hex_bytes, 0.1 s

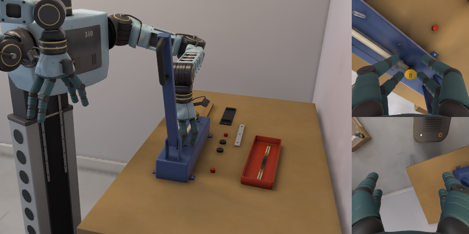R -270 336 854, 0 100 0, 57 0 82, 112, tips 19 -66 131, 19 66 131, -19 66 131, -19 -66 131. L 42 537 1118, 6 100 3, 38 0 -92, 39, tips 19 27 131, 19 -28 131, -19 -21 133, -19 21 132. Base. Camera 640, 1 38 92, 100 -3 0

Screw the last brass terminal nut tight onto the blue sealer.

8008008008008008000008008008008008008008008008008008008007FA7D38088277FD549AFB8008008008008008008007DE7F480081F805800800800
